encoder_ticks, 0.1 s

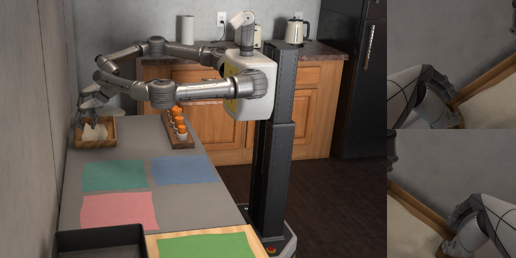R joints 81 58 -80 77 -112 51 -133, 777 -242 91, 6 0 -100, 100 0 6, 30, tips 15 27 134, 25 74 135, 7 74 136, -11 74 131. L joints 85 24 -70 61 -128 68 -120, 782 -38 91, 7 1 -100, -100 0 -7, 30, tips 15 -28 134, 25 -74 135, 6 -74 135, -11 -74 131. Torso joints 634. Base. Camera 728 1896 853, -21 -90 -38, -98 21 3
2969,2705,1136,2920,770,2626,531,30,15,27,134,25,74,135,7,74,136,-11,74,131,3018,2324,1249,2747,590,2817,685,30,15,-28,134,25,-74,135,6,-74,135,-11,-74,131,634,0,0,2048

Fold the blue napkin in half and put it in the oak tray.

2966,2704,1136,2917,771,2623,530,30,15,28,134,25,74,136,7,73,135,-11,74,131,3005,2321,1271,2748,574,2828,676,31,15,-28,134,25,-74,135,7,-75,135,-11,-75,132,638,0,0,2048
